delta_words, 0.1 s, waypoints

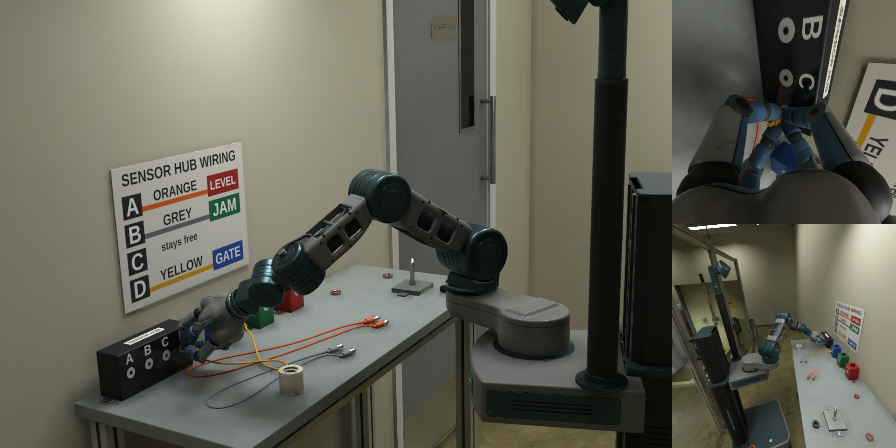R -324 619 1664, -68 59 43, 2 -57 82, 6, tips 0 -19 155, 10 0 157, 0 6 157, -16 0 155. Base. Camera 683, -1 22 97, 100 4 0

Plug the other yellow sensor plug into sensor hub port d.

R right 1 near 2 tipleft 1 close 6t500526484i457500462m500459462r538498470 B500500499
